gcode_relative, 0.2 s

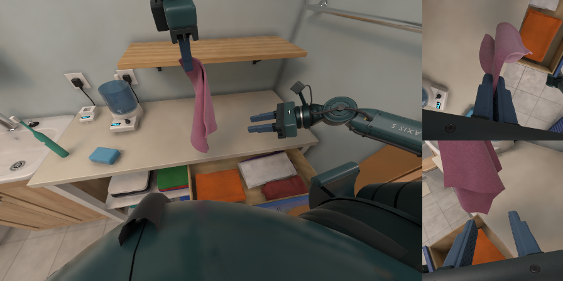R 380 -275 1087, 57 69 -46, 78 -63 1, 42. L 460 -97 1265, 19 -9 -98, -97 10 -20, 3. Base. Head -20 49. Camera 103 -27 1397, 62 -23 -75, -34 -94 0

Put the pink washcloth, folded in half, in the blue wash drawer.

T1 G91 G1 X3.0 Y2.6 Z0.5 A0.5 B-0.7 C-0.5 S42.0
T2 G91 G1 X1.0 Y-0.3 Z-0.1 A-0.9 B0.4 C4.7 S1.4
